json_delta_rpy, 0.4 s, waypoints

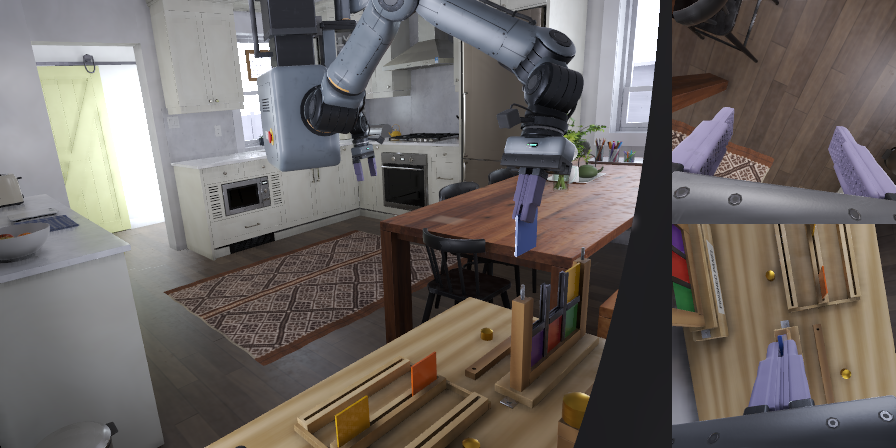R 200 -743 322, -36 -16 -92, -41 91 0, 3. L 347 388 219, 10 -9 -99, -79 -61 -2, 94. Base. Camera -281 -1336 520, 26 93 -26, 95 -29 -8

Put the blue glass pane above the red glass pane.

{"right": {"position": {"x": 75.7, "y": 22.3, "z": -39.9}, "rotation": {"roll": 0.0, "pitch": -0.1, "yaw": 0.0}, "grip": 0.00}, "left": {"position": {"x": 0.0, "y": 0.2, "z": 0.1}}, "base": {"forward": -0.1, "left": -0.2, "turn_left": 0.0}}
